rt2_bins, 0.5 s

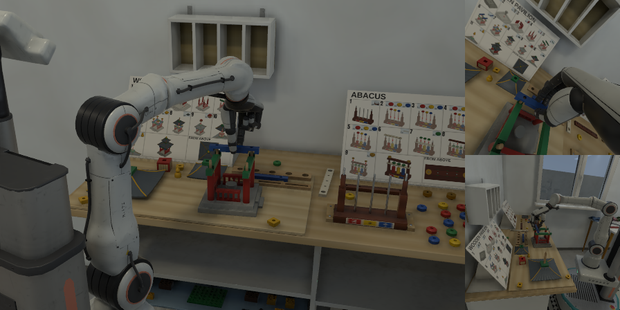R 612 30 173, 5 4 -100, 95 32 6, 13, tips 21 48 176, 33 81 178, 8 82 177, -15 60 80, -31 60 73. Base. Camera -636 -694 751, 79 46 -39, 51 -86 1

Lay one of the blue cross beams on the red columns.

0 128 128 123 128 128 128 254 128 128 128 128 128 128 128 128 128 128 128 128 128 128 128 128 128 128
